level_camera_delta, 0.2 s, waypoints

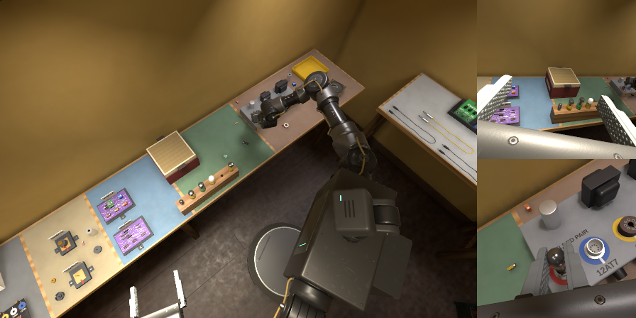R 113 1158 835, -19 66 72, 97 0 26, 19. L -228 767 -28, -34 25 91, 94 3 34, 110. Base. Camera 1279, 0 91 42, 100 -1 0

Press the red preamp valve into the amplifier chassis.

R501511500500499500481 L500500499 B500500500
